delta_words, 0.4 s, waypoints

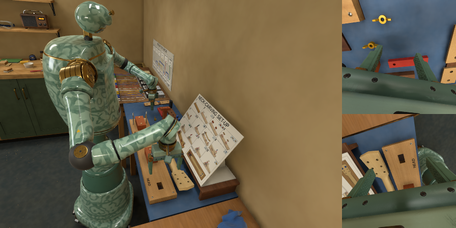R 22 597 554, 0 100 0, -96 0 -28, 110. L -87 715 1296, 5 100 0, 3 0 100, 68. Base. Camera 1656, 4 51 86, 100 -8 0

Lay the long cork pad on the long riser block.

R right 0 tipaway 0 L right 0 tipaway 0 B511517500
